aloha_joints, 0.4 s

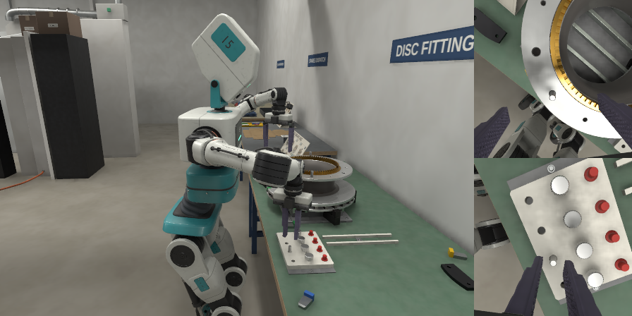R joints 93 45 -110 124 -98 74 9, 355 -171 88, 0 0 -100, 94 -35 0, 30. L joints 125 73 -98 131 114 -102 -63, 305 290 301, 0 0 -100, 85 -53 0, 128. Torso joints 342. Base. Camera 283 -1162 665, -12 95 -28, 99 12 -1
[2.174, 1.279, -1.704, 2.283, 1.994, -1.788, -1.094, 1.00, 1.629, 0.793, -1.926, 2.159, -1.715, 1.287, 0.165, 0.24, 0.342, 0.000, 0.000, 0.000]

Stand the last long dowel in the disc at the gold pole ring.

[2.174, 1.278, -1.704, 2.283, 1.994, -1.788, -1.093, 1.00, 1.612, 0.816, -1.943, 2.163, -1.745, 1.275, 0.154, 0.24, 0.342, 0.000, 0.000, 0.000]
